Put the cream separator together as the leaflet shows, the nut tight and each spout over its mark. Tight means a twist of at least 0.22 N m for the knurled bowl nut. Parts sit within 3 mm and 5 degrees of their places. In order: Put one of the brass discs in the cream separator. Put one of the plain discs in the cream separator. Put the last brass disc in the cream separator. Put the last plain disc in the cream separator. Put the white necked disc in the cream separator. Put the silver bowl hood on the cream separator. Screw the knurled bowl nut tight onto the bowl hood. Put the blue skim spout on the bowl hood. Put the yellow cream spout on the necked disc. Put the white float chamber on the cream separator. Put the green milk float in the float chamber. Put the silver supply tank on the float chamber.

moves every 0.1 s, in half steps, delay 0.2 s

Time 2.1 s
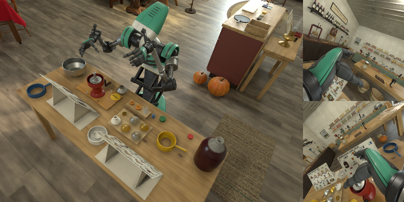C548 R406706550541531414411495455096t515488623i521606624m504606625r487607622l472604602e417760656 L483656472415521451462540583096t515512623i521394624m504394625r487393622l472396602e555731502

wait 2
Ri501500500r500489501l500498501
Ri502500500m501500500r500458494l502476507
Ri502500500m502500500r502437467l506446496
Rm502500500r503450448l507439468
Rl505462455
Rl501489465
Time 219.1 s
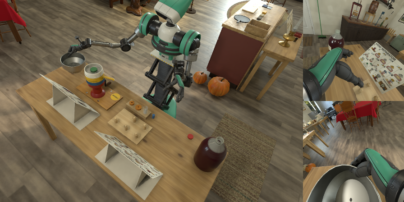C548 R338756607445559441433511573000t514538625i521548625m503550626r487551623l473549610e463740639 L551709457440559446433500574096t515512623i521394624m504394625r487393622l472396602e597751539

R527402444497488500500
R527400444497488500500
R528402446499490498500
R527402444499490498500e473472480
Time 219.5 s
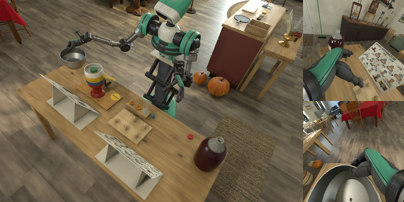C548 R344736596449559437428511568000t514538625i521548625m503550626r488551623l473549610e462739636 L551709457440559446433500574096t515512623i521394624m504394625r487393622l472396602e597751539

R529402443499488498500
R531404444496488498500
R535408442496488498500
R540414438499488498500
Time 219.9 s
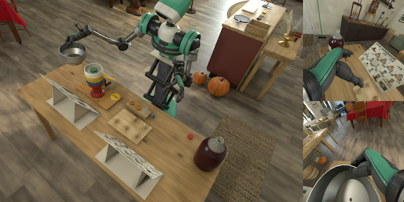C548 R350714583455559433422511562000t514538625i521548625m503550626r488551623l473549610e456732630 L551709457440559446433500574096t515512623i521394624m504394625r487393622l472396602e597751539

R543418436499486498500i498486493m502490494r501492496
R549426431499486498500
R556436427497484500500
R565452423497482500500
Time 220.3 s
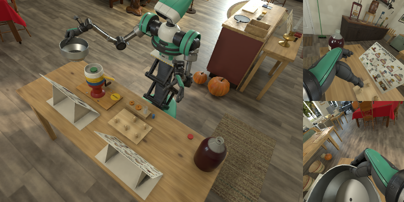C548 R358700571460559430418511556000t514538625i521548625m503550625r487551623l473549610e453728624 L551709457440559446433500574096t515512623i521394624m504394625r487393622l472396602e597751539

R571468423499482498500e505494469
R577484422499482498500e510502473
R578496423499482498500
R578508426498482497500
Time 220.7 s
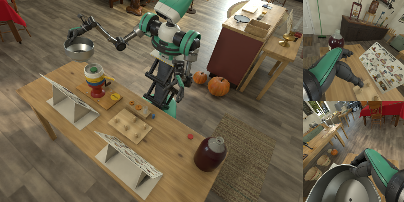C548 R372691555468559426412511546000t514538625i522548625m503550625r487551622l473549610e453725617 L552709457440559446433500574096t515512623i521394624m504394625r487393622l472396602e597751539

R573516434499482498500
R559524449499486498500
R542526466499490498500
R521516485
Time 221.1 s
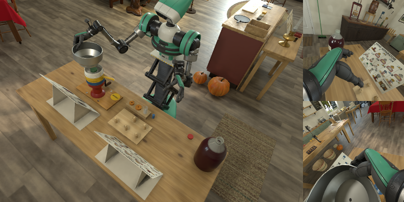C548 R387694540478559422407511535000t514538625i522548625m503550625r487551622l473549610e457728612 L552709456440559446433500574096t515512623i521394624m504394625r487393622l472396602e596751539

R507506495
hold
Ri498486494m502489495r502491495
R501496502498500497500
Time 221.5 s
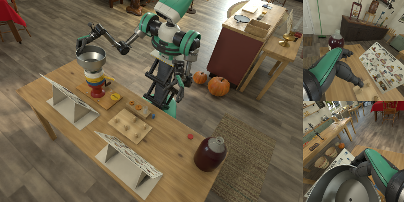C548 R391697537480558421406511532000t514538625i522548625m503550625r487551622l473549610e460731611 L551709457440559446433500574096t515512623i521394624m504394625r487393622l472396602e597751539

hold
Ri501487494m503489493r501493496
R501498502
hold
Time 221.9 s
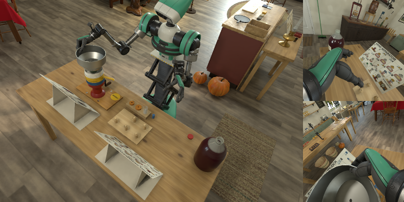C548 R391697537480558421406512532000t513538625i518548625m502550626r487550622l473549610e460731611 L552709457440559446433500574096t515512623i521394624m504394625r487393622l472396602e597751539

hold
hold
hold
Rt507535483i502489496r502494497
R503496500
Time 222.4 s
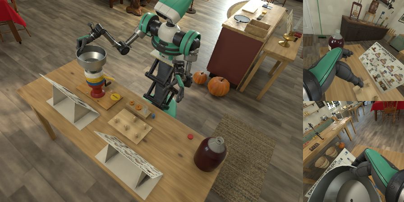C548 R391697537480558421406512532000t513537625i518547624m502550625r487550621l473549610e460731611 L552709457440559446433500574096t515512623i521394624m504394625r487393622l472396602e597751539

hold
hold
R501498502i494489495m503488494r501493496l500499499
R500500503
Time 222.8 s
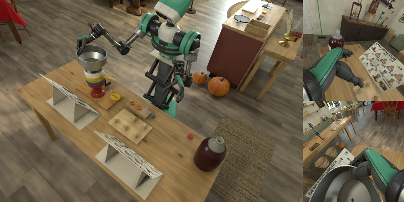C548 R391697537480558421406512532000t513537625i526546624m502550625r487551622l473549610e460731611 L552709457440559446433500574096t515512623i521394624m504394625r487393622l472396602e597751539

R497510502497500492500m502489494
R494522502496500488500t508535483i500489496m498493497
R491530501497500485500i501491496m497492496
R491530501497500485500i500484493r502494497
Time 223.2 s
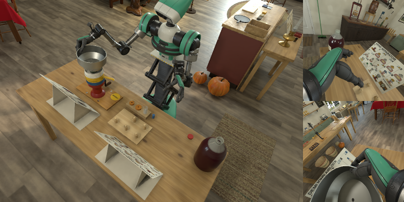C548 R391698537482558420406515532000t512537625i519546624m508548625r487551621l472549609e460731611 L552709457440559446433500574096t515512623i521394624m504394625r487393622l472396602e597751539

R491528501497500485500t509535483m500490495
R493526500496500488500m501490494
R494522502499500491500
R498518501499500496500
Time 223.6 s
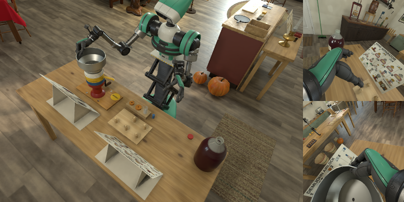C548 R389705537487558419408523531000t513537625i520546624m506549625r488552621l472549609e461732611 L551709457440559446433500574096t515512623i521394624m504394625r487393622l472396602e597751539

R501512502m497492496e500506510
R504508499
R504502499
R506500498t509535483m498491495
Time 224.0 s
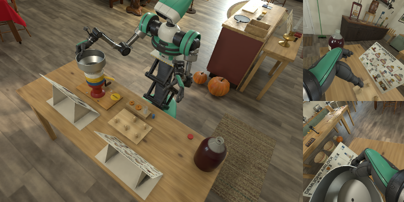C548 R389708537488558419409526531000t513537625i520547624m507549625r488551621l473549609e462733612 L552709457440559446433500574096t515512623i521394624m504394625r487393622l472396602e596751539

R507500500501500502500
R509498499502500506500t510535483m500490494r501494497l499500500
R508496497504500509500m502489493
R508494497504500509500
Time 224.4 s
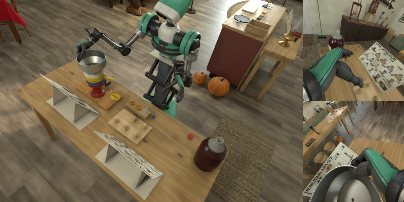C548 R390708537487558419408524532000t513537625i520547624m503550625r488551621l472549609e462734612 L552709457440559446433500574096t515512623i521394624m504394625r487393622l472396602e596751538

R504498499
Rm499491495r500496498l501499500
hold
R500500500
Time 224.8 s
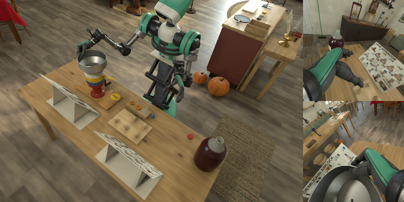C548 R391708536484559421407518532000t514538625i520547625m506549625r488551621l472549609e463735613 L552709457440559446433500574096t515512623i521394624m504394625r487393622l472396602e596751538

Ri499483492m501489494
hold
Rt509532485i499485493
Rt509528488i499487494m501491495r500497499
Rt509525490i499489495r500498499l499500500
Rt508523491i499490495l499501500
Rt508522492i499491496m503492496l501500500
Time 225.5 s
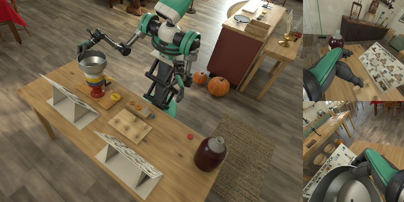C548 R391708536484559420407518532000t514537625i521547624m503549625r487551621l472548609e463735613 L552709457440559446433500574096t515512623i521394624m504394625r487393622l472396602e596751538

Rt508521493i500493497r500499500l501500500
Rt508520493m502493497
Rt507519493m500495497
Rt506518493
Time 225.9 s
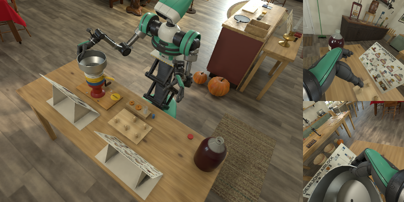C548 R391708536484559421407518532000t514537625i520548625m504549625r487551621l473548609e463735613 L552709457440559446433500574096t515512623i521394624m504394625r487393622l472396602e596751538

R500500500t506518494i500493497
hold
R500502500501500502500t505513496i500495498m501496498
Rt502505499i500498500m500499500r500499500
Rt500499500i499500500m500501500r500501500l500501500
Rt500499500i500501500r500502500l500502500
Rt500499500i500503501m500502500r500503500l500503500
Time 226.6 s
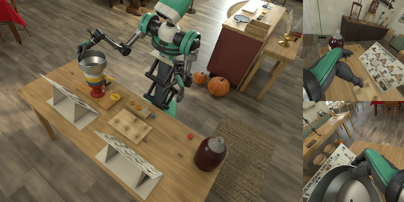C548 R391708536484559421407517532000t515536625i520548625m504550626r487552622l473548609e463735613 L552709457440559446433500574096t515512623i521394624m504394625r487393622l472396602e596751538

R502500499t500498499i500504500m500503500r500503500l500503500
Rt500496499i500510500m500508500r500507500l500507500
Rt500491499i500518499m500511500r500511500l499515501
Rt500494500i501516499m500510500r501508500l500513500
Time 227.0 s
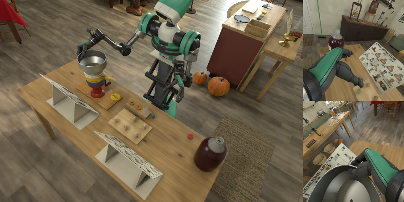C548 R391709536484559421407518532003t515534625i520550625m504553625r487555622l473552609e463735613 L552709457440559446433500574096t515512623i521394624m504394625r487393622l472396602e596751538

Rt500498500i501509500r501505500l500509500
Ri501501501m500503500
Rr500501500l500502500
R500496500
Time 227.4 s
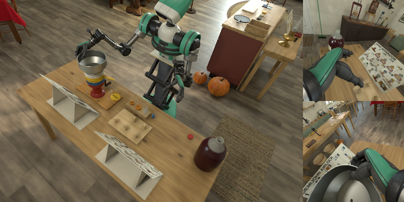C548 R391709536484559421407517532022t515528625i521565625m504564625r488565622l472566609e463735613 L552709457440559446433500574096t515512623i521394624m504394625r487393622l472396602e596751538

R500474500
R500448500t500501500
R499428506
R494424516t500498500i500503500m500503500r500503500l500503500
R478440549t500492500i500508500m500508500r500509500l500508500
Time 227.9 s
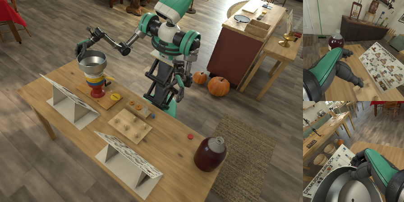C548 R391704536484559421407518532022t515528625i521565625m504565625r488565622l472567609e462733612 L552709457440559446433500574096t515512623i521394624m504394625r487393622l472396602e596751538

R462462582t500487500i500513500m500512500r500513500l500512500
R453478601i500510500
R453484601r500505500e478496549
R462488582e481496543
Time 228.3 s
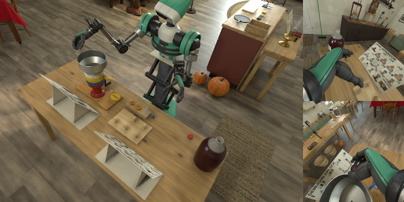C548 R387692545484559421407517532036t515522625i521572626m504572625r488573622l472575609e456727612 L552709456440559446433500574096t515512623i521394624m504394625r487393622l472396602e596751538

R475490559
R487494531
hold
hold
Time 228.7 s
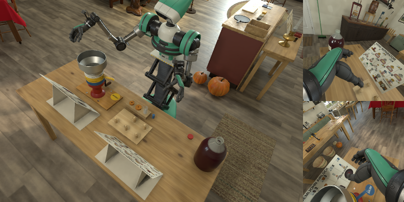C548 R379689562484559421407518532047t514516625i521578626m504577625r488578622l472580609e453726620 L552709457440559446433500574096t515512623i521394624m504394625r487393622l472396602e596751539

hold
hold
hold
hold
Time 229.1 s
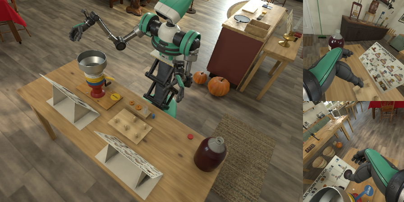C548 R379689563484559421407517532047t514516625i521578626m504577625r488578622l472580609e452726620 L552709457440559446433500574096t515512623i521394624m504394625r487393622l472396602e596751538

hold
hold
hold
hold
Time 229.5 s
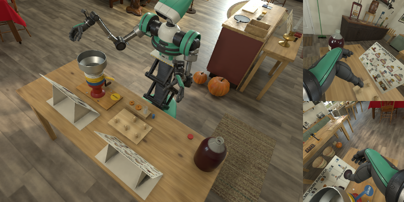C548 R379689563484559421407517532047t514516625i521578626m504577625r488578622l472580609e452726620 L552709457440559446433500574096t515512623i521394624m504394625r487393622l472396602e596751538

done
